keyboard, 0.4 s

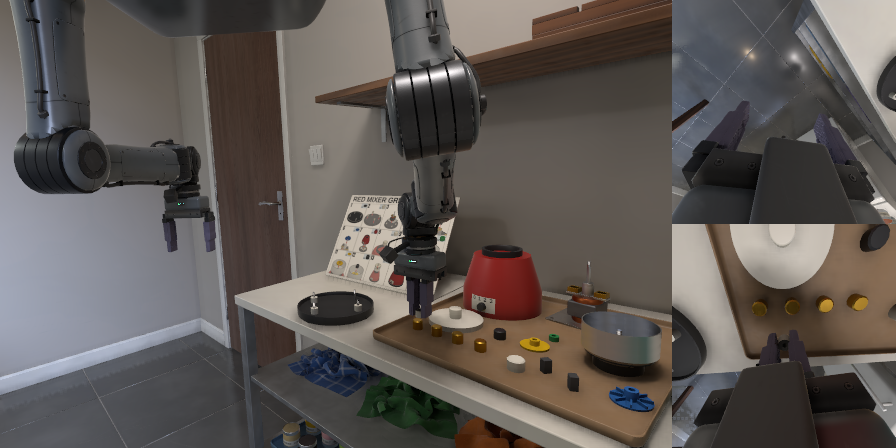R 161 298 781, 0 100 0, 74 0 -67, 17. L -367 176 958, 0 100 0, 98 0 -20, 94. Base. Camera 365, -1 14 99, 100 5 0

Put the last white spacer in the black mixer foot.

R> a44 r12 w78 e3 x4
